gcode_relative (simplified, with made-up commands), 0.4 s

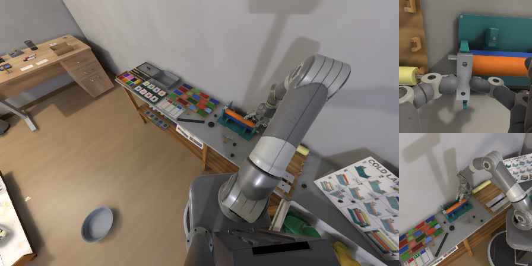R 556 -326 129, 2 1 -100, 69 72 2, 14, tips 0 -22 159, 30 98 175, 0 15 161, -30 103 173. Base. Camera 9 150 897, 54 -4 -84, -8 -100 0

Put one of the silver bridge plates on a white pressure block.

G91 G1 X-0.6 Y-0.2 Z-9.4 A0.0 B0.0 C0.0 S0.1
